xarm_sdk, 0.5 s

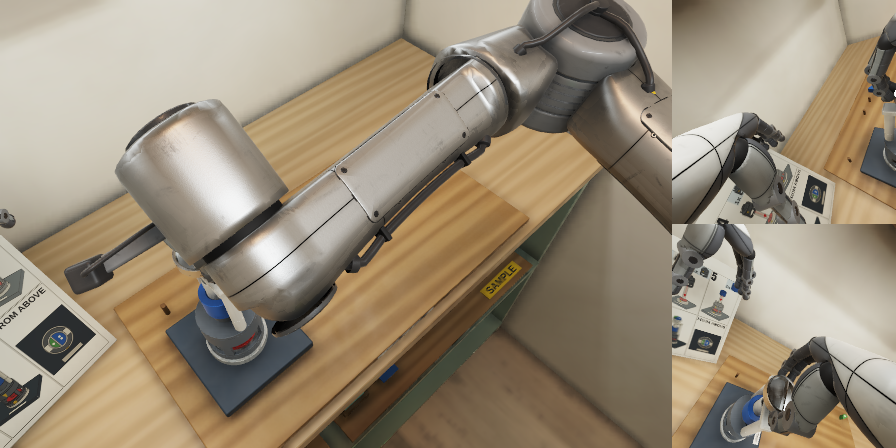R 572 116 1076, 0 0 -100, 100 0 0, 49, tips 13 17 134, 26 83 135, 7 83 135, -11 43 68. L 655 309 1092, 0 0 -100, -94 34 0, 104, tips 9 10 133, 25 -112 135, 6 -113 135, -11 -113 131. Base. Camera 257 125 1491, 52 -29 -80, -52 -86 -2
right.set_servo_cartesian([572.0, 116.2, 1076.4, -179.9, 0.0, 90.2])
right.set_gripper_position(405)
right.move_thumb(13.2, 17.5, 133.6)
right.move_index(25.5, 83.2, 135.5)
right.move_middle(7.2, 83.1, 135.1)
right.move_ring(-10.7, 43.4, 68.4)
left.set_servo_cartesian([655.2, 309.3, 1091.7, -179.8, 0.0, -109.9])
left.set_gripper_position(850)
left.move_thumb(8.8, 9.9, 133.1)
left.move_index(24.9, -112.5, 134.8)
left.move_middle(6.5, -112.6, 135.3)
left.move_ring(-11.4, -113.3, 131.3)
base.move(0.0, 0.0, 0.0)

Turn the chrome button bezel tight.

right.set_servo_cartesian([571.9, 115.8, 1076.4, -179.8, 0.1, 101.4])
right.set_gripper_position(419)
right.move_thumb(13.2, 16.5, 133.6)
right.move_index(25.5, 84.2, 135.5)
right.move_middle(7.2, 84.1, 135.1)
right.move_ring(-10.8, 43.3, 68.7)
left.set_servo_cartesian([655.3, 309.4, 1091.7, -179.8, 0.0, -109.9])
base.move(0.2, 0.0, 0.0)
